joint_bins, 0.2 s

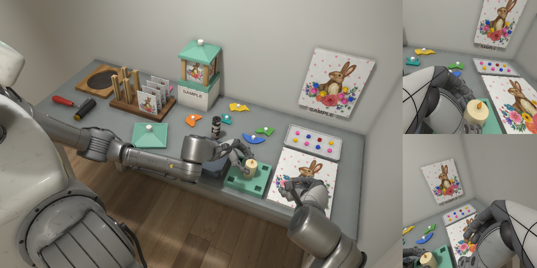R joints 6 39 19 112 -117 70 -139, 572 -328 209, 25 70 -67, 94 -34 0, 30, tips 15 27 134, 25 74 135, 6 74 135, -11 74 131. L joints 36 7 -58 89 -11 -64 120, 657 -144 68, 30 -66 -69, -89 -45 4, 33, tips 14 -25 134, 26 -75 135, 7 -73 135, -11 -47 60. Torso joints 798. Base. Camera 38 -484 892, 52 48 -71, 69 -72 3

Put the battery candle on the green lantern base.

128 128 128 128 128 128 128 74 128 128 128 128 128 128 128 128 128 128 128 128 123 129 129 127 122 139 134 45 128 128 128 129 128 128 128 128 128 128 128 128 128 128 128 128
